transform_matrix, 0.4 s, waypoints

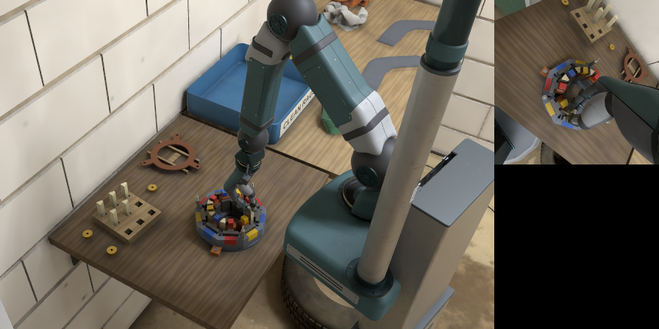R 365 39 101, -49 -17 -86, 82 24 -51, 6, tips 15 35 125, 24 56 126, 6 56 126. Base. Camera -300 812 1214, 48 -55 -68, -72 -70 5
matrix: -0.297 0.822 -0.485 0.365 0.955 0.244 -0.170 0.039 -0.022 -0.514 -0.858 0.101; gripper: 0.006; thumb: 0.015 0.035 0.125; index: 0.024 0.056 0.126; middle: 0.006 0.056 0.126
base: 0.000 0.000 0.000

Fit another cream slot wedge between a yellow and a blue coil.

matrix: -0.288 0.825 -0.486 0.365 0.957 0.237 -0.166 0.039 -0.022 -0.513 -0.858 0.100; gripper: 0.021; thumb: 0.015 0.027 0.125; index: 0.024 0.066 0.126; middle: 0.006 0.066 0.125
base: 0.000 0.000 0.001
